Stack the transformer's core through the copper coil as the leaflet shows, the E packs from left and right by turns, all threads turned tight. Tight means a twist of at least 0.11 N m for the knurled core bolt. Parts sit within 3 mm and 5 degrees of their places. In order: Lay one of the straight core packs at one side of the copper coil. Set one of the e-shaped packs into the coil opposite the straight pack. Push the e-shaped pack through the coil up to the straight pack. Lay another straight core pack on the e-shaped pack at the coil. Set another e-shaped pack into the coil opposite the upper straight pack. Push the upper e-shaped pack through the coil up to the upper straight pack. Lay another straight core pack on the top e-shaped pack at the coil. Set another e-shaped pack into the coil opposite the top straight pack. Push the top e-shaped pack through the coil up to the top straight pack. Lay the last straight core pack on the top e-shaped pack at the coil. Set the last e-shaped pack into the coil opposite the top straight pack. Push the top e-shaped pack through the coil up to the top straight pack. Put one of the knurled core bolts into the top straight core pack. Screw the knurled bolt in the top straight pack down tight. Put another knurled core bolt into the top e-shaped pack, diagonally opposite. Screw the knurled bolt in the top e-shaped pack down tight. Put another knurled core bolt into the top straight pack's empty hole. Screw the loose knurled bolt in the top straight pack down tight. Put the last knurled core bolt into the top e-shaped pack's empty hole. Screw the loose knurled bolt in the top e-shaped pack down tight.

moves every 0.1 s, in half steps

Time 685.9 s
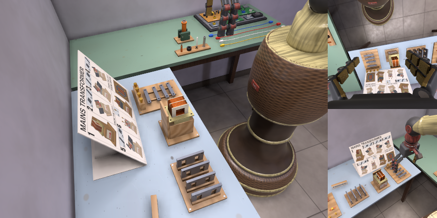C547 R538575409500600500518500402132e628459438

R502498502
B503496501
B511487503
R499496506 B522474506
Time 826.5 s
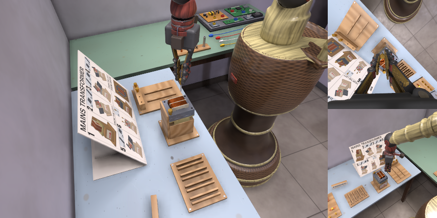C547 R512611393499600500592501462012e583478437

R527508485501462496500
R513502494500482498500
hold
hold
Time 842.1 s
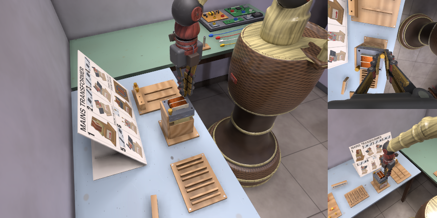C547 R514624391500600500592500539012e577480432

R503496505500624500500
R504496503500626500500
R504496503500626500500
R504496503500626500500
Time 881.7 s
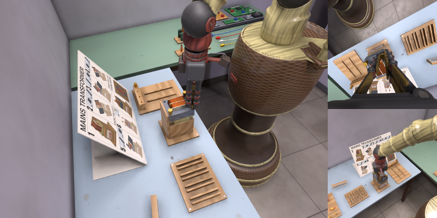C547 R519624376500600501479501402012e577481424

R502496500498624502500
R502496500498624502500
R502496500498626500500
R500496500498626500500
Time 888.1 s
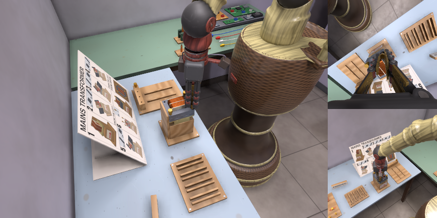C547 R519624376500600501468501405012e577481423

R502496500498626500500
R502496500498624502500
R502496500500626502500
R502496500500626500500
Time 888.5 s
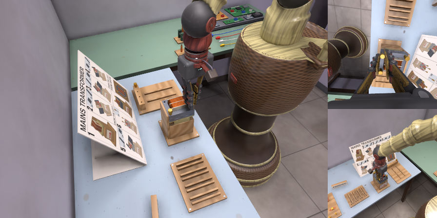C547 R519624376500600502406500465012e577481423

R500496500498626500500
R502496500498624502500
R502496500500618502510
R502496500500590500508
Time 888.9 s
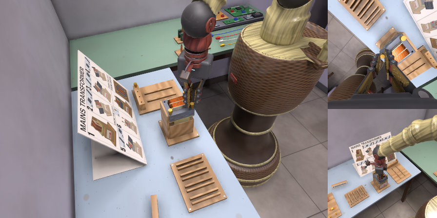C547 R519624376500600502411499547012e577481423

R502496502498554500500
R502496502498514502500
R502496502500480500500
R502496502500436500500
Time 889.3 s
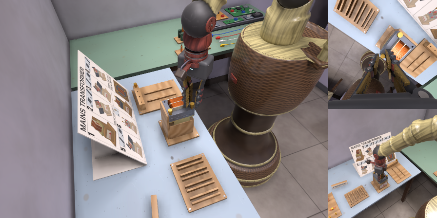C547 R519624376500600501413499549021e577481423

R500494502500400500500
R502494502500380500500
R502494502500376498500
R502496502500376498500
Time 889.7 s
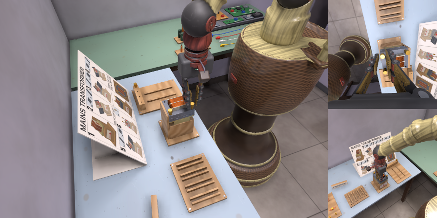C547 R519623375500600501405500469021e577480424

R502496502500378500500
R502496502500378500500
R502496502500376500500
R501498504500376498500
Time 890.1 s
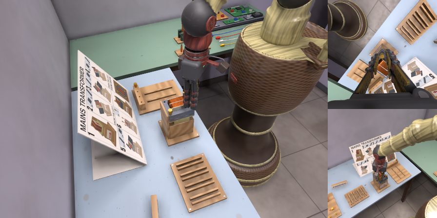C547 R519623375499600501462500407021e577480424

R501498504500376498500
R502496502500376500500
R502496502500378500500
R504496503500378500500
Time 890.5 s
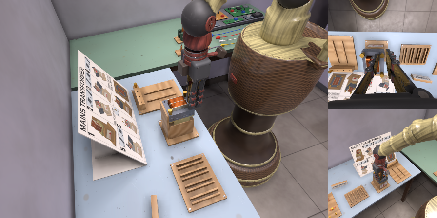C547 R519623376500600501546501411021e577480424

R502496502500376500500
R502496502500376500500
R502498502500376500500
R502498502500378498500
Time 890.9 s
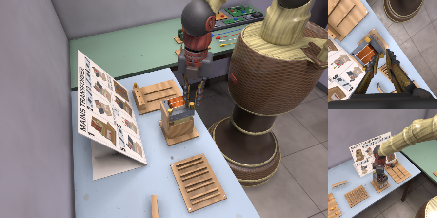C547 R519624376500600500598500479021e577480424

R502496502500378500500
R502496502500376500500
R502496502500376500500
R502496502500376500500
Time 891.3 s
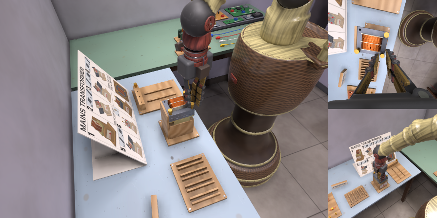C547 R519623376500600501579499561021e577480424

R502496502500376500500
R502500502500376500500
R502502502500378500500
R502500502500378500500
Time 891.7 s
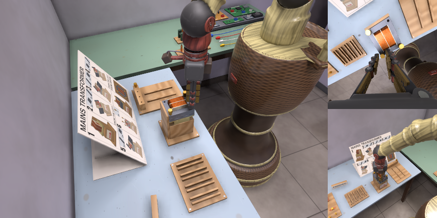C547 R519624376500600501505499600021e576481424

R502500502500382500479
R502498502500414500500
R502498502500450500500
R502498502500478500500
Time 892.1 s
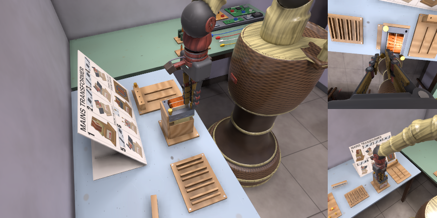C547 R519624376500600501453499588016e577481423

R502498502
Re504522503
hold
Re500518500
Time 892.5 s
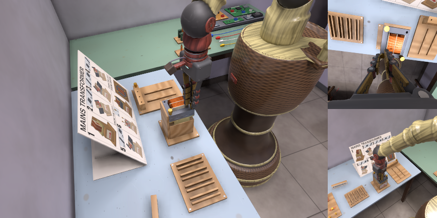C547 R519624376500600501452499588012e577482424

hold
hold
hold
R502498502500548500500
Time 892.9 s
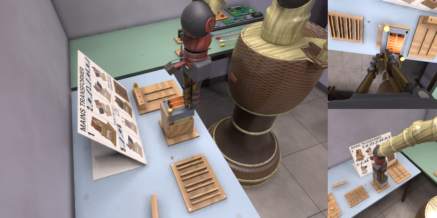C547 R519624376500600501454499589012e577482424

R502498502498594500500
R502498502498618500500
R502498502500620500500
R502498502500622500500
